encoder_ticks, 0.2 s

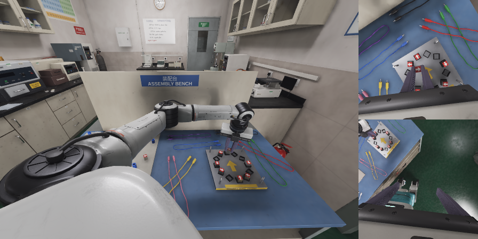R joints 150 32 -101 85 -39 115 -120, 335 -163 525, 0 0 -100, 0 -100 0, 128. L joints 78 35 -81 69 -110 85 66, 615 287 97, 17 11 -98, 53 -85 0, 19. Torso joints 404. Base. Head 54 32. Camera 123 72 575, 50 68 -53, 81 -59 0
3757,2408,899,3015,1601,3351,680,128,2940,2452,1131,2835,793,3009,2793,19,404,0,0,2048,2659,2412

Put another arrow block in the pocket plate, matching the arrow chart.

3757,2409,899,3015,1601,3351,681,128,2958,2319,1129,2645,791,2976,2684,0,404,0,0,2048,2659,2412
